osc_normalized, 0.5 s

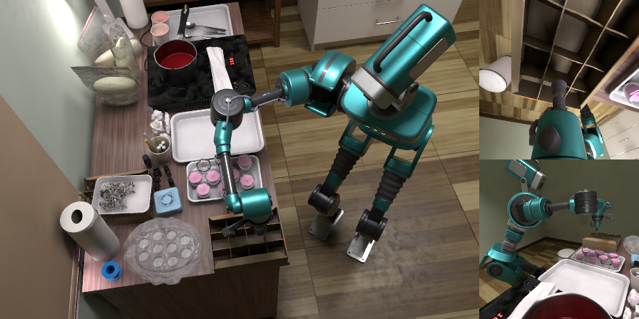R 501 -143 73, 0 1 -100, -25 -97 -1, 40. Camera 893 135 1221, -41 -34 -84, -56 83 -6

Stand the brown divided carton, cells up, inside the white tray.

[0.049, -0.044, -0.354, 0.000, 0.000, 0.000, 1.00]
